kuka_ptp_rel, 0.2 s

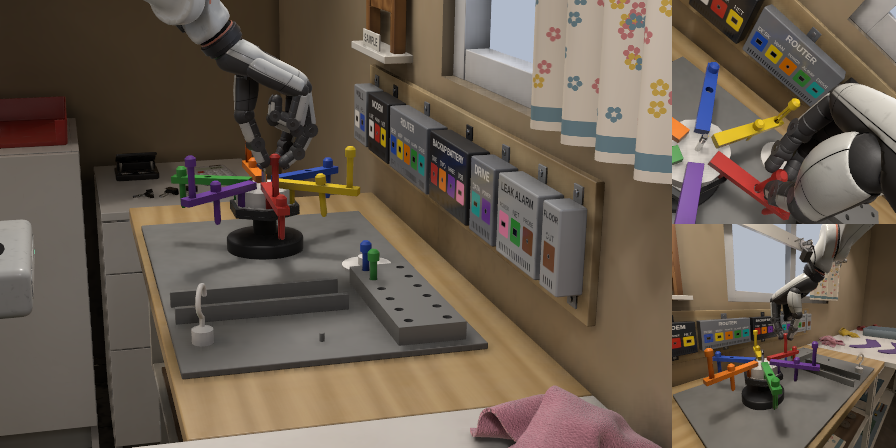R joints 14 -7 122 13 36 -44, 568 -65 193, 1 0 -100, 100 8 1, 8, tips 22 50 177, 34 78 178, 8 81 178, -14 61 80, -31 59 72. Torso joints 443. Base. Camera 243 -1760 583, 23 93 -28, 97 -24 0

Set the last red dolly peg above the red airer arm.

PTP_REL {A1 -0.05, A2 0.01, A3 -0.25, A4 -0.26, A5 0.24, A6 0.19}
GRIP(12.1)
SET_thumb({thumb_x 0.2, thumb_y -2.1, thumb_z 0.4})
SET_index({index_x 0.2, index_y 2.3, index_z 0.2})
SET_middle({middle_x 0.0, middle_y 2.6, middle_z 0.4})
